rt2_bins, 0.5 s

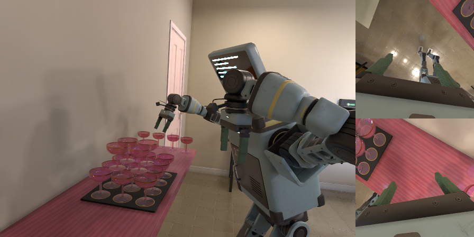R 421 -491 182, 41 15 -90, 34 -94 0, 101. L 325 317 272, 0 0 -100, 0 -100 0, 110. Base. Camera 641 947 465, -22 -96 -14, -98 21 6

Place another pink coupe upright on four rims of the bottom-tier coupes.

0 112 37 108 129 128 129 21 128 128 128 128 128 128 0 128 128 128
